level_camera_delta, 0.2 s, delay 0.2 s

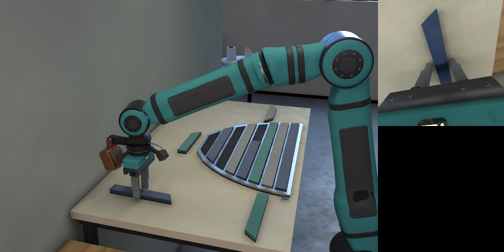R -145 626 1071, 0 100 0, -34 0 -94, 46. Camera 1449, 0 37 93, 100 1 0

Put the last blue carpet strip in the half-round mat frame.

R500500500500500500454
